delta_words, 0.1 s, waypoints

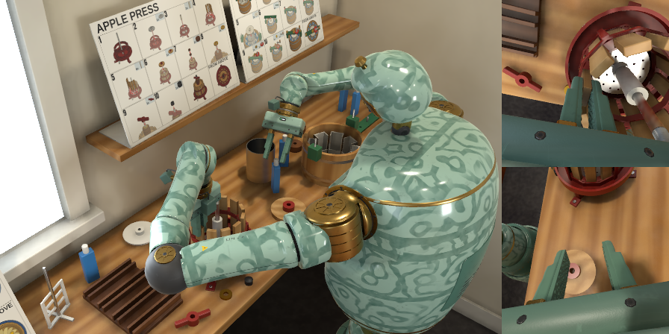R 72 872 1236, -27 75 -60, -91 -1 40, 41. L -121 899 964, -2 100 0, 63 1 77, 9. Base. Camera 1057, 0 59 81, 100 -1 0

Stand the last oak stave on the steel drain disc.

R left 1 down 1 tipnear 1 tipright 1 L right 1 down 4 tipaway 0 open 19 B500500500
